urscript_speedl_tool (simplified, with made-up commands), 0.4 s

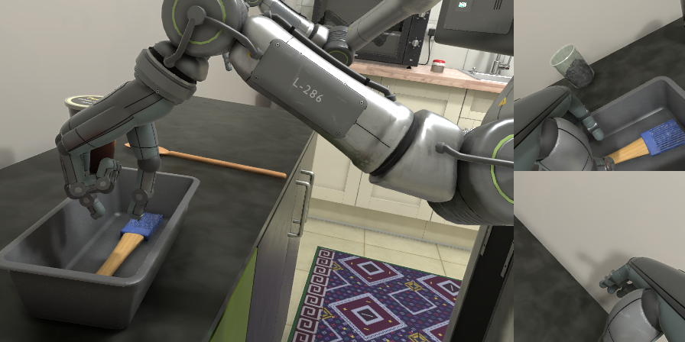R -137 167 1359, 0 100 0, -100 0 -2, 114, tips 18 -13 147, 25 124 148, 5 125 149, -15 125 145, -33 123 122. L -143 236 468, 8 100 4, 100 -8 1, 15, tips 17 -33 148, 18 -79 149, 8 -52 89, -12 -47 78, -25 -46 71. Camera 317, 4 35 94, 99 -11 0

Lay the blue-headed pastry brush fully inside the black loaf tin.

right: speedl(in_tool([0.000, 0.000, 0.000, 0.00, 0.00, 0.00]), a=5)
right: rq_move(0)
right: set_thumb([0.000, 0.000, 0.000])
right: set_index([0.000, 0.000, 0.000])
right: set_middle([0.000, 0.000, 0.000])
right: set_ring([0.000, 0.000, 0.000])
right: set_little([0.000, 0.000, 0.000])
left: speedl(in_tool([0.004, 0.010, -0.115, 0.00, 0.00, 0.00]), a=5)
left: rq_move(222)
left: set_thumb([0.000, 0.000, 0.000])
left: set_index([0.000, 0.000, 0.000])
left: set_middle([0.000, 0.000, 0.000])
left: set_ring([0.000, 0.000, 0.000])
left: set_little([0.000, 0.000, 0.000])
